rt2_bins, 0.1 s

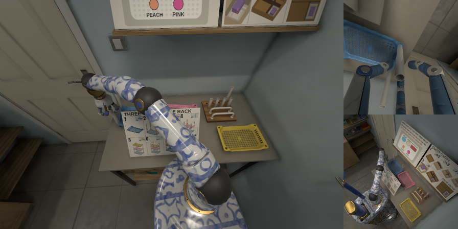R 554 438 177, 15 5 -99, 22 97 9, 38, tips 0 -27 146, 23 13 147, -23 13 146. Base. Camera 13 140 787, 59 -9 -80, -15 -99 0

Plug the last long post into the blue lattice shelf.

0 128 128 129 128 128 128 187 128 128 128 128 128 128 128 128 128 128 128 128
